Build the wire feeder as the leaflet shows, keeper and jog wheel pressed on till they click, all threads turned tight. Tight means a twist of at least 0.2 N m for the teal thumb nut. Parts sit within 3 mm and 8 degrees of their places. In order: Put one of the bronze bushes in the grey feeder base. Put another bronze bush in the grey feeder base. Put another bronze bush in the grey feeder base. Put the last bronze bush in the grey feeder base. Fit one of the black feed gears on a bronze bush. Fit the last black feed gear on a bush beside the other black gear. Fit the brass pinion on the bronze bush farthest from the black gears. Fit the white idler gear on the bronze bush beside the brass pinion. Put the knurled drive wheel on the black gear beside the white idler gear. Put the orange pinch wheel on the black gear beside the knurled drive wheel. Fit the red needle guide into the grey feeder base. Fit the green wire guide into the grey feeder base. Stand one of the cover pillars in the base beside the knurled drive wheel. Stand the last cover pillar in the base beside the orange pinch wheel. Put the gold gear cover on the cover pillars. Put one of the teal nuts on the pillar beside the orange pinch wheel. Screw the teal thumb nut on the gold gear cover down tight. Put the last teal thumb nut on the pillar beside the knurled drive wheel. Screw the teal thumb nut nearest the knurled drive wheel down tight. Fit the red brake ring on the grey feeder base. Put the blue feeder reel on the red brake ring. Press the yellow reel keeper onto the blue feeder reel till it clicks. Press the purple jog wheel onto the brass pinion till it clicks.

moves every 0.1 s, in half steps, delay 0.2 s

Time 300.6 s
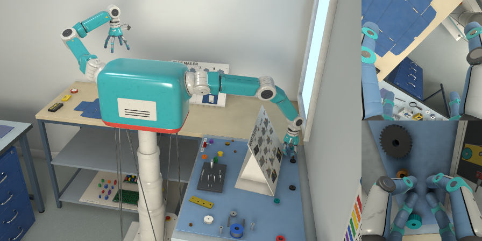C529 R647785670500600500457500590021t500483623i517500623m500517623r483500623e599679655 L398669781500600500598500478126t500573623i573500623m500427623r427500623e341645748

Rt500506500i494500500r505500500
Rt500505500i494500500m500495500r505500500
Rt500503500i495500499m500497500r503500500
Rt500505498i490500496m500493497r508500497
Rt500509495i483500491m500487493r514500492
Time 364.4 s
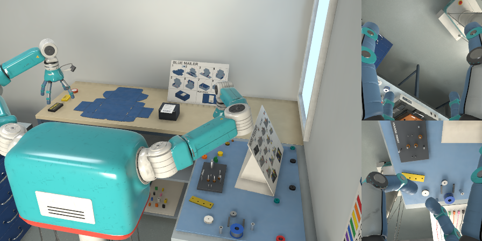C529 R542709603500600500543500410019t500484611i592500612m500516611r404500609e547653531 L358669614500600500598500479126t500573623i573500623m500427623r427500623e301645581

B521500501
B530500501
L501498503 B538500500
R499498502 B546500500
B553500500
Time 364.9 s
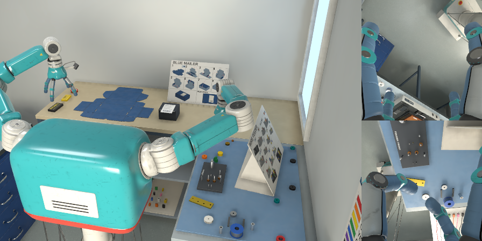C529 R544709614500600500543500410019t500484611i592500612m500516611r404500609e550653544 L360669625500600500598500479126t500573623i573500623m500427623r427500623e304645594

B558500500
B562500500
B566500500
B568500499
B569500499
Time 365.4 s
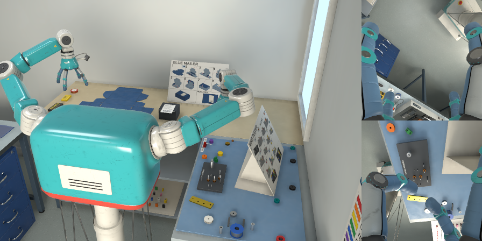C529 R552709648500600500543500410019t500484611i592500612m500516611r404500609e557653576 L368668659500600500598500479126t500573623i573500623m500427623r427500623e311645626

B569500499
B565500499
B562500499
B559500499
B553500499
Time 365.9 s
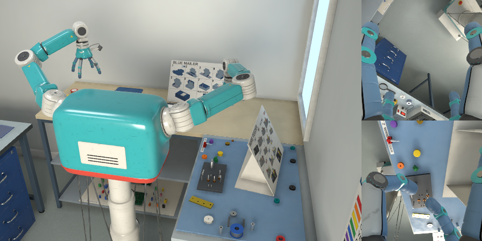C529 R560709684500600500543500410019t500484611i592500612m500516611r404500609e565653612 L376669695500600500598500479126t500573623i573500623m500427623r427500623e319645662

B547500499
B538500499
B530500499
B522500499
B513500499
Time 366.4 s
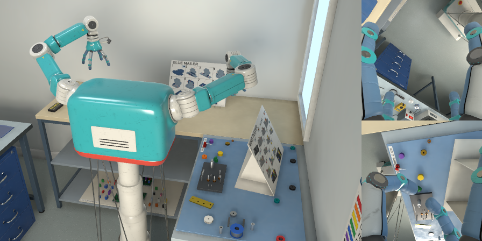C529 R564709706500600500542500409019t500484611i592500612m500516611r404500609e570653634 L381669718500600499598500479126t500573623i573500623m500427623r427500623e324645685

hold
hold
hold
hold
hold
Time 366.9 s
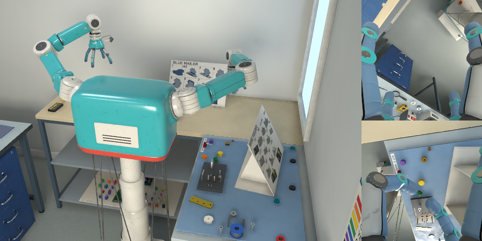C529 R565709710500600500542500409019t500484611i592500612m500516611r404500609e571653637 L381668721500600500598500479126t500573623i573500623m500427623r427500623e325645689

R500514496500506500500t500497501m500502501 B500500500
R499532486500514500500
R499550481500522500500
R500560479500528500500
R499566477500532500500m500501500
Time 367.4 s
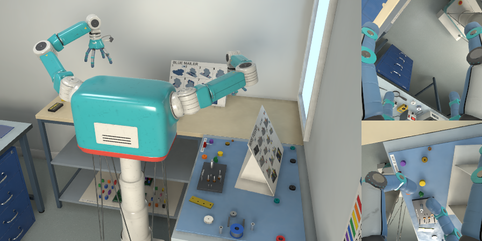C529 R565714709500600500536500407023t500481611i592500612m500518611r404500609e572655636 L382668722500600500598500479126t500573623i573500623m500427623r427500623e325645689

R499570477500532500500
R505584482500522500500
R510594490
R512600495500496500500
R514602499500488500500
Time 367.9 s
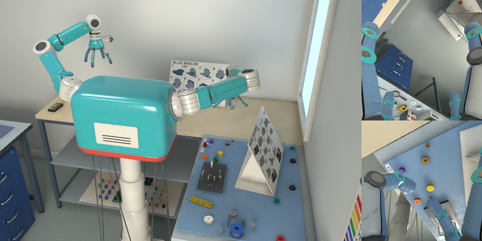C529 R566736704500600500512500401025t500481612i592500612m500519611r404500609e574664635 L382668722500600500598500479126t500573623i573500623m500427623r427500623e325645689

R516604500500484500500
R516600500502484501500
R513588501503486499500
R512576502501488498500
R511558501500490500500
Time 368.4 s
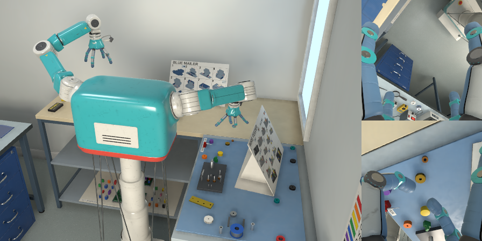C529 R571767704500600500524500403025t500481612i592500612m500519611r404500609e571680640 L382668722500600500598500479126t500573623i573500623m500427623r427500623e325645689

R507542499500492500500
R503522499
hold
hold
hold
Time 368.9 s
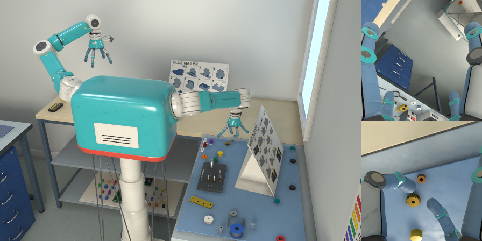C529 R572777705500600499530499405025t500481612i592500612m500519611r404500609e567687642 L382668722500600500598500479126t500573623i573500623m500427623r427500623e325645689

R501496498
hold
R501496498
hold
hold
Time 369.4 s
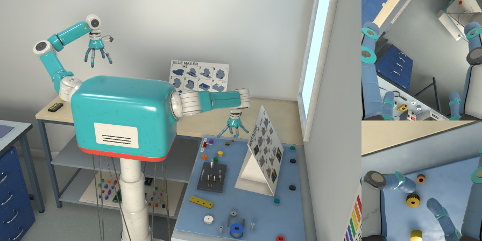C529 R573777705500600499530499405025t500481612i592500612m500519611r404500609e568687642 L382668722500600500598500479126t500573623i573500623m500427623r427500623e325645689

hold
R498508499t500502499m500497499
R496520498t500505497i503500498m500494496r502500501
R495528497t500502499i504500496m500497499r501500500
R496532500t500500501i503500497m500501501r499500499
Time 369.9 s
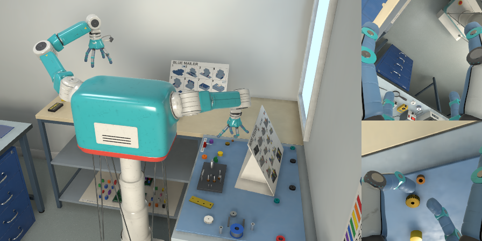C529 R572779705500600499530499404020t500483610i592500612m500516610r404500609e567689643 L382668722500600500598500479126t500573623i573500623m500427623r427500623e325645689

R498528499i503500497
R498520499
R501510498i501500499
R499506497
hold
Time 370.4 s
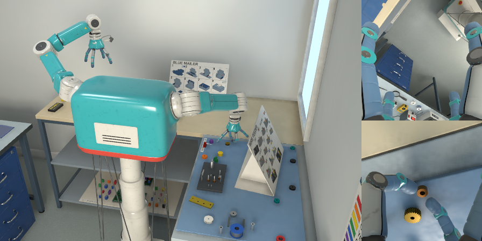C529 R572786705500600499530499405021t500483611i596500608m500517611r403500608e564694644 L382668722500600500598500479126t500573623i573500623m500427623r427500623e325645689

hold
hold
Rt500505500m500495500
hold
Rt500505500m500495500
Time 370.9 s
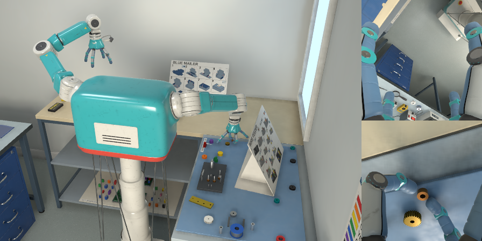C529 R572787705500600499530499404021t500483611i596500608m500517611r403500608e564694644 L382668722500600500598500479126t500573623i573500623m500427623r427500623e325645689

Rt500505500m500495500
Rt500501499m500498499
Rt500503497i498500502m500494496r503500503
Rt500505495i496500504m500490492r505500504
Rt500506495i495500504r505500504
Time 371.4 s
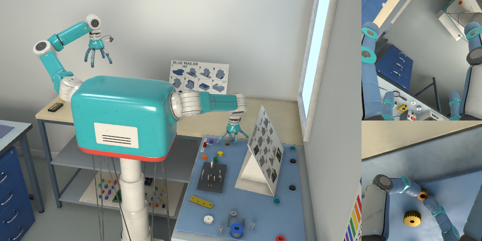C529 R572787705500600499530499404011t500488612i596500608m500512612r403500608e564694644 L382668722500600500598500479126t500573623i573500623m500427623r427500623e325645689

R498494499t500507496i495500504m500490494r505500504
R498488499t500506496i495500504r505500504
R498478495i495500504r505500504e511478492
R496468486500498500500i494500504m500490493r506500504e520468488
R490466469502494501500i494500504r506500504e532458470
